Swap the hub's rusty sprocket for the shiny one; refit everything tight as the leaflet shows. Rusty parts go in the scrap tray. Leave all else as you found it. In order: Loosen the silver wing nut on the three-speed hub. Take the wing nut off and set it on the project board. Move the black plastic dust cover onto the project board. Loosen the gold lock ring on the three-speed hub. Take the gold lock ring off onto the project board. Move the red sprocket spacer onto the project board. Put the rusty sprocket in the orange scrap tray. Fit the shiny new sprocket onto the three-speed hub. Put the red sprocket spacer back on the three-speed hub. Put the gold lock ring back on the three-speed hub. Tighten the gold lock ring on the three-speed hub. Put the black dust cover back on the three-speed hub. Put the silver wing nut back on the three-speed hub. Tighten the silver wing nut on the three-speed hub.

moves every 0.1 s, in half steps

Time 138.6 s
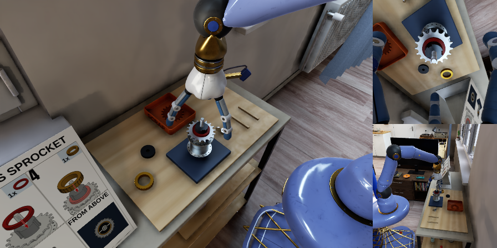C549 R513612357500600500473500404142t500418647i570541646m429541646e590525345

hold
R491498492503486508500t500504500i497498500m503498500
R480498484506468517500t500510500i492496500m508496500
R468504473512456525500t500512500i490494500m510494500
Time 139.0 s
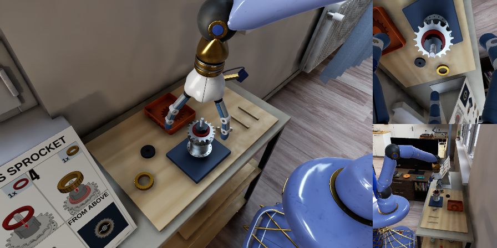C549 R510612354491600503488502401134t500425647i565537647m435538647e591524343

R454512465517452532500t500510500i490494500m510494500
R444520458519446532500t500507500i490494500m510494500
R439528454519442526500t500505500i490494500m510494500
R436534454517438516500t500505500i490494500m510494500
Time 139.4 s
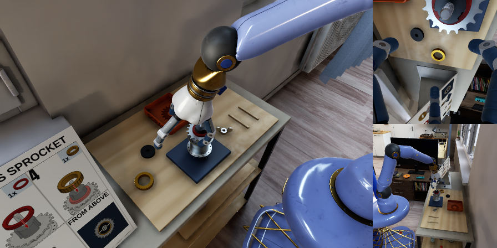C549 R497617345470595507528516405108t500435647i552530647m448530647e591523341

R436540454517438508500t500506500i490494500m510494500
R439548457517440502500t500507500i490494500m510494500
R445556459517440502500t500508500i490494500m510494500
R454562467517444502500t500509500i490494500m510494500
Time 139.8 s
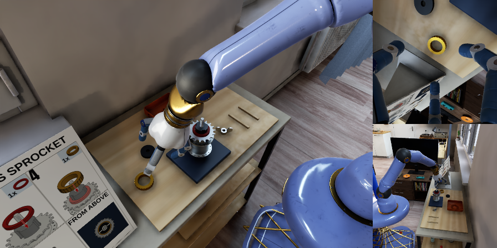C549 R484628336466594504567527431083t500444647i540523647m460523647e578531348

R465566476517450502500t500509500i496498500m504498500
R480556484516456501500t500509500i496498500m504498500
R491542495513466501500t500510500
R499522499507480501500t500502499i495497499m505497499
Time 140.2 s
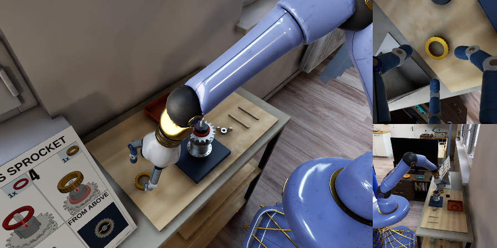C549 R480639334465594503584533456068t500456647i535520647m464521647e569538351

Rt500509498i486492496m514492496
R500500500t500504500i500501500m501500500
Rt500508499i495497499m505497499
R497502500500500497500t500500501i507504502m493504502
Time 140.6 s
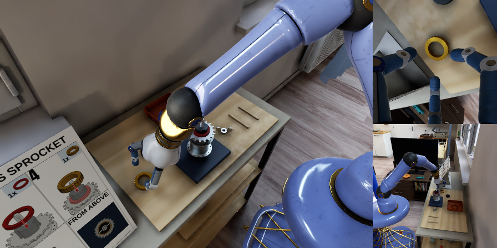C549 R480640333465594503584533457054t500463646i529517645m471517645e568538351

R490514502499500483500
R480528503498500468500m495503501
R475538504496500458500t500499500
R477540501496500458500
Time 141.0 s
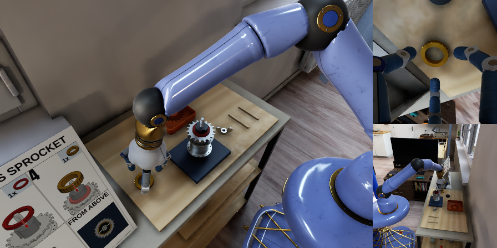C549 R476646334489599501590510457063t500460647i534520647m466520647e557550354

R484538499498500470500
R493532499500500486500
R499522501
R499516501
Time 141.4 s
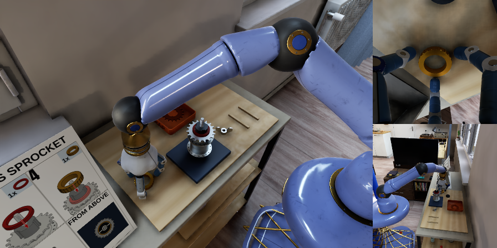C549 R475652334500600500590500457063t500460647i534520647m466520647e549560353

hold
R500506500
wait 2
R500502500
R500500500t500503500i498499501m502499500
Rt500505500i496498500m504497500
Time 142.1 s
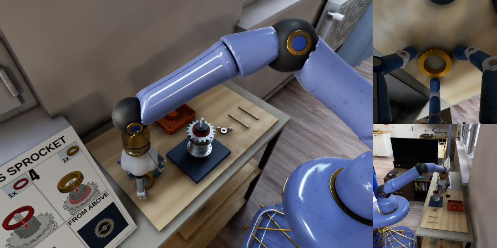C549 R475652334500600501590500457062t500462647i534520647m466519647e548560353

Rt500505500
Rt500505500i496497500m504497500
Rt500505500i496497500m504498500
Rt500505500m504498500
